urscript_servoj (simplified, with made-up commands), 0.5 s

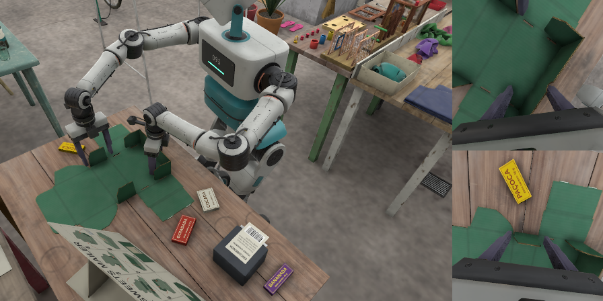R joints 94 4 -112 42 -69 78 -63, 611 -85 839, -1 3 -100, -99 -13 0, 88. L joints 82 26 -91 101 -97 79 -147, 438 42 819, 3 -14 -99, -66 -74 8, 82. Torso joints 310. Base. Camera 735 824 1722, -44 -55 -71, -81 58 6
right: servoj([1.6412, 0.0774, -1.9600, 0.7319, -1.2007, 1.3588, -1.1023])
right: rq_move(80)
left: servoj([1.4339, 0.4586, -1.5930, 1.7592, -1.6989, 1.3732, -2.5624])
left: rq_move(92)
set_torso([0.310])
set_base([0.000, 0.000, 0.0000])

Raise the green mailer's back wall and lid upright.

right: servoj([1.7174, 0.1519, -2.0072, 0.9252, -1.1677, 1.3186, -1.0151])
left: servoj([1.4141, 0.4688, -1.5920, 1.7442, -1.6903, 1.3509, -2.5886])
set_base([0.000, 0.000, 0.0004])
